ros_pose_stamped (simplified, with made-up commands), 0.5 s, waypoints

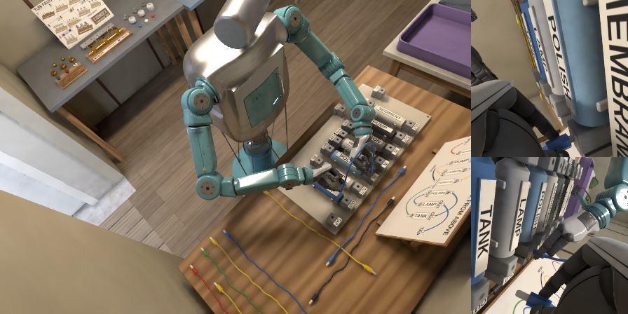R 559 -76 145, 87 13 -47, -17 98 -4, 3, tips 16 33 123, 16 58 126, 7 45 63. L 596 73 88, 86 -16 -49, 18 98 0, 5, tips 15 -33 124, 16 -61 126, 6 -45 63. Base. Camera 683 -483 1147, -45 21 -87, 70 69 -20
right_pose: {position: {x: 0.5593, y: -0.0760, z: 0.1446}, orientation: {x: -0.082, y: 0.855, z: 0.028, w: 0.512}}
right_gripper: {position: 0.0032}
right_thumb: {thumb_x: 0.0161, thumb_y: 0.0334, thumb_z: 0.1235}
right_index: {index_x: 0.0164, index_y: 0.0585, index_z: 0.1255}
right_middle: {middle_x: 0.0067, middle_y: 0.0448, middle_z: 0.0625}
left_pose: {position: {x: 0.5956, y: 0.0731, z: 0.0881}, orientation: {x: 0.080, y: 0.860, z: -0.044, w: 0.501}}
left_gripper: {position: 0.0053}
left_thumb: {thumb_x: 0.0155, thumb_y: -0.0325, thumb_z: 0.1243}
left_index: {index_x: 0.0158, index_y: -0.0607, index_z: 0.1258}
left_middle: {middle_x: 0.0064, middle_y: -0.0449, middle_z: 0.0631}
base: {forward: 0.0000, left: 0.0000, turn_left: 0.000}

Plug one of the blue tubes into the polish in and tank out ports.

right_pose: {position: {x: 0.5593, y: -0.0760, z: 0.1448}, orientation: {x: -0.082, y: 0.855, z: 0.028, w: 0.512}}
right_gripper: {position: 0.0000}
right_thumb: {thumb_x: 0.0172, thumb_y: 0.0485, thumb_z: 0.1185}
right_index: {index_x: 0.0187, index_y: 0.0425, index_z: 0.1195}
right_middle: {middle_x: 0.0067, middle_y: 0.0449, middle_z: 0.0625}
left_pose: {position: {x: 0.5963, y: 0.0721, z: 0.1082}, orientation: {x: 0.080, y: 0.902, z: -0.036, w: 0.423}}
left_gripper: {position: 0.0107}
left_thumb: {thumb_x: 0.0156, thumb_y: -0.0294, thumb_z: 0.1243}
left_index: {index_x: 0.0160, index_y: -0.0636, index_z: 0.1259}
left_middle: {middle_x: 0.0064, middle_y: -0.0439, middle_z: 0.0646}
